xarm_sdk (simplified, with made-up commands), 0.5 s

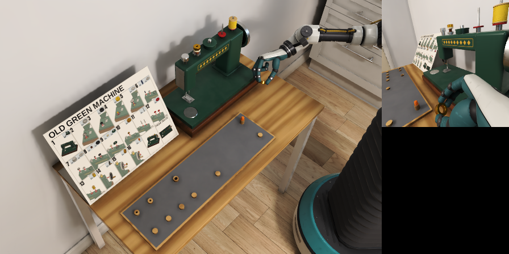R 519 -306 117, 28 70 -66, 96 -16 23, 19, tips 15 28 124, 24 62 126, 6 62 125, -10 42 56, -22 42 51. Base. Camera 817 766 1222, -1 -61 -80, -100 1 0
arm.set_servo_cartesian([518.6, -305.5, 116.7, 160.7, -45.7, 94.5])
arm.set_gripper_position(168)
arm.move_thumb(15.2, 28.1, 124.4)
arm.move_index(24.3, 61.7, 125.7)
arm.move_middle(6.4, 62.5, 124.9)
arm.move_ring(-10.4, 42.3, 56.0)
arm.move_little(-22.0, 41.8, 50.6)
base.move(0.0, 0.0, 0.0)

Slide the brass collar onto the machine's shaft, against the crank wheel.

arm.set_servo_cartesian([521.8, -305.4, 114.7, 161.0, -45.6, 94.2])
arm.set_gripper_position(36)
arm.move_thumb(17.2, 39.1, 121.6)
arm.move_index(22.3, 54.7, 123.7)
arm.move_middle(6.3, 59.0, 123.6)
arm.move_ring(-10.4, 43.3, 56.0)
arm.move_little(-21.3, 40.9, 51.0)
base.move(2.1, 0.4, 0.2)
